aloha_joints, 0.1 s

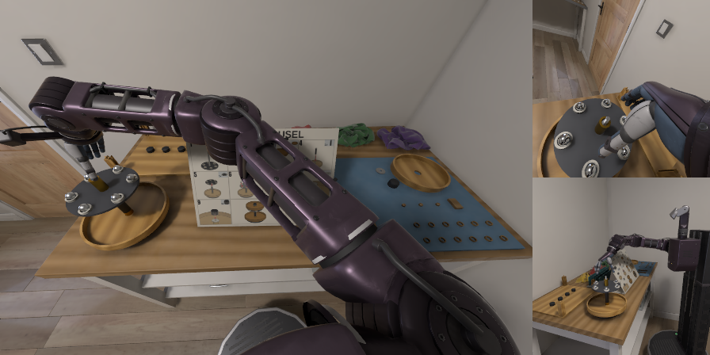R joints 100 -7 -88 57 76 -60 56, 591 207 235, -4 25 -97, 96 29 4, 81, tips 13 -10 104, 16 86 105, 3 83 105, -11 81 104, -23 78 90. Torso joints 647. Base. Head -26 47. Camera 123 -36 528, 61 -30 -73, -45 -90 0
[1.745, -0.117, -1.542, 0.991, 1.328, -1.051, 0.984, 1.00, 0.013, -0.010, 0.104, 0.016, 0.086, 0.105, 0.003, 0.083, 0.105, -0.011, 0.081, 0.104, -0.023, 0.078, 0.090, 0.647, 0.000, 0.000, 0.000, -0.461, 0.821]

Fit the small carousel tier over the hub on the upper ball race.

[1.746, -0.115, -1.541, 0.992, 1.329, -1.052, 0.984, 1.00, 0.013, -0.008, 0.104, 0.017, 0.085, 0.104, 0.003, 0.084, 0.105, -0.011, 0.086, 0.102, -0.023, 0.079, 0.089, 0.647, 0.000, 0.000, 0.000, -0.461, 0.821]
